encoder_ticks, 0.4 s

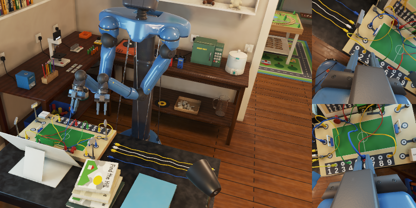R joints 10 7 131 5 -106 -7, 517 -273 167, 53 0 -85, 0 -100 0, 12. L joints -50 23 105 -34 -111 57, 485 -91 165, 53 18 -83, 38 -92 5, 35. Torso joints 597. Base. Camera 1936 619 1306, -81 -20 -55, -28 96 8
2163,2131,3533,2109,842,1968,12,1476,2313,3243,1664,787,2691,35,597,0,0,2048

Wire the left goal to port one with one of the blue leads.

1983,2093,3552,2013,864,2095,0,1524,2189,3441,1697,784,2548,35,597,0,0,2048
